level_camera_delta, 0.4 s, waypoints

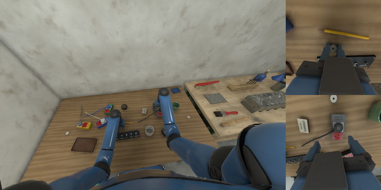R 146 720 465, -1 100 4, 99 0 15, 94. L -192 816 337, 0 100 0, 100 0 -7, 25. Base. Camera 831, 0 75 66, 100 0 0

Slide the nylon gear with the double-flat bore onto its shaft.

R500500501 L500503499499500500475 B500500500
